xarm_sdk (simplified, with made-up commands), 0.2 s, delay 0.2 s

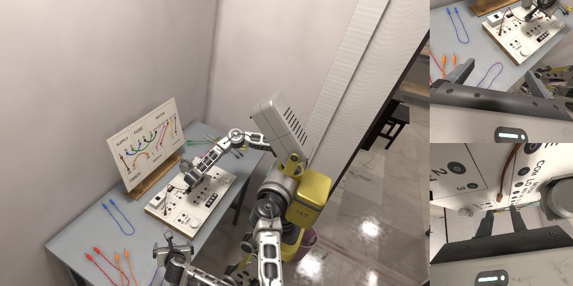R 434 -60 919, 7 -78 -62, 100 9 0, 36. L 309 399 1019, 49 -59 -64, -77 -64 0, 110. Base. Camera 10 828 1960, 32 -71 -63, -86 -49 12
right.set_servo_cartesian([433.7, -59.8, 919.1, 180.0, 51.9, 95.0])
right.set_gripper_position(277)
left.set_servo_cartesian([308.8, 399.4, 1018.6, 179.9, -50.2, -49.9])
left.set_gripper_position(850)
base.move(0.0, 0.0, 0.0)

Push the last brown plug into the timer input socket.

right.set_servo_cartesian([434.8, -61.5, 914.6, 180.0, 51.9, 88.6])
right.set_gripper_position(161)
left.set_servo_cartesian([308.5, 399.6, 1018.6, 179.9, -50.2, -49.9])
